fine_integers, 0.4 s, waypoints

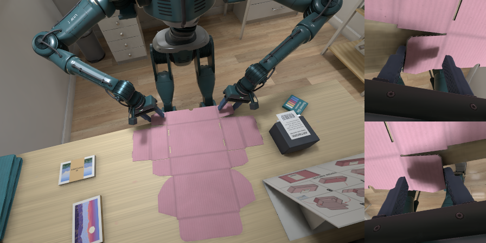R 377 -177 29, 1 36 -93, -3 -93 -36, 56. L 387 144 29, -1 -37 -93, -2 -93 37, 56. Base. Camera 814 -72 697, -51 1 -86, 14 99 -7
37716,-17744,2877,-27740,464,-96,5576,38652,14391,2873,27669,-314,-155,5603,0,0,0

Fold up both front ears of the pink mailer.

37900,-13170,6515,-27494,429,-121,5451,38499,9997,6583,27383,-338,-117,5481,-19,33,-2
